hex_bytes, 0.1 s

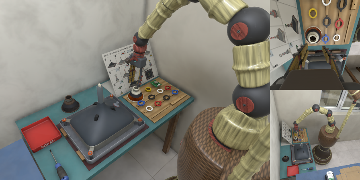R 34 691 926, -7 100 -6, 67 0 -74, 56. Base. Camera 834, 3 63 77, 100 -5 0

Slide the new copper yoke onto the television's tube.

8497E785E804833800941800800800
